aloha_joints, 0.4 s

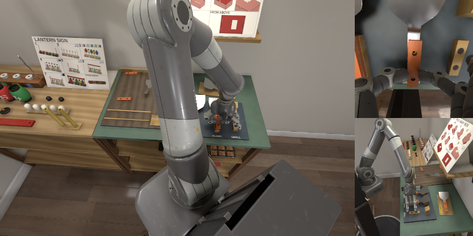R joints 10 31 -61 134 32 43 18, 211 -348 57, -3 -3 -100, -69 -73 4, 15, tips 0 -21 158, 30 106 171, 0 18 160, -30 105 170. Torso joints 734. Base. Head -40 56. Camera -5 111 771, 43 -36 -83, -64 -77 0
[0.183, 0.540, -1.060, 2.341, 0.563, 0.746, 0.322, 0.10, 0.000, -0.021, 0.158, 0.030, 0.106, 0.171, 0.000, 0.018, 0.160, -0.030, 0.105, 0.170, 0.734, 0.000, 0.000, 0.000, -0.690, 0.974]

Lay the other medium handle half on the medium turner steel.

[0.189, 0.546, -1.050, 2.343, 0.575, 0.738, 0.319, 0.01, 0.000, -0.018, 0.157, 0.030, 0.106, 0.171, 0.000, 0.014, 0.158, -0.030, 0.105, 0.170, 0.734, 0.000, 0.000, 0.000, -0.690, 0.974]
